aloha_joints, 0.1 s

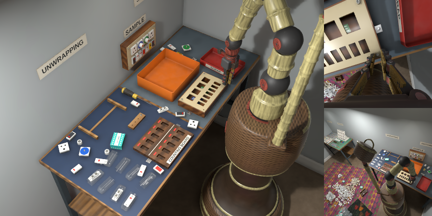R joints 52 0 43 121 0 16 165, 240 -270 64, 0 0 -100, -60 -80 0, 18. Torso joints 255. Base. Camera 248 1228 1474, 16 -64 -75, -97 -24 0
[0.911, -0.004, 0.747, 2.109, -0.005, 0.284, 2.876, 0.13, 0.255, 0.000, 0.000, 0.000]

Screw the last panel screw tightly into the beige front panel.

[0.912, -0.011, 0.741, 2.113, -0.005, 0.292, 2.875, 0.13, 0.255, 0.000, 0.000, 0.000]
